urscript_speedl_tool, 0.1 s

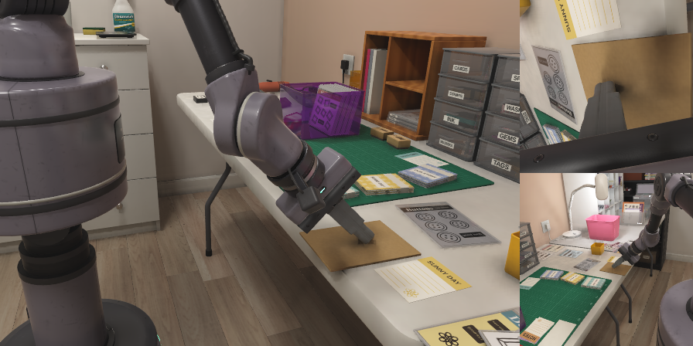R 165 315 561, 67 70 24, -66 71 -24, 0. Camera 1075, 1 37 93, 100 -2 0

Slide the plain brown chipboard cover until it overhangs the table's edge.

speedl(in_tool([-0.007, 0.052, -0.051, 0.00, 0.00, 0.00]), a=5)
rq_move(253)
